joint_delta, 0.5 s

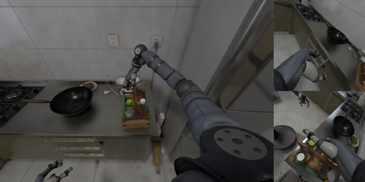R joints 65 44 -42 71 83 -106 -41, 555 -336 298, -29 -22 -93, 37 87 -32, 3, tips 106 64 65, 23 80 105, 5 84 111, -13 79 106, -32 68 91. L joints -23 21 -7 128 19 -43 78, 426 152 134, 38 -77 -51, -81 -54 21, 57, tips 15 -11 125, 24 -82 126, 6 -83 126, -10 -40 66, -22 -39 59. Torso joints 797. Base. Head -34 40. Camera 120 -48 718, 63 -43 -65, -56 -83 0

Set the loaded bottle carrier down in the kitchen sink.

R476507501518496519500522t513477488i500500500m500500500r500500500l500500500 L500500500500500500500501t500501500i500499500m500500500r500500500l500500500 B500500500 E501500
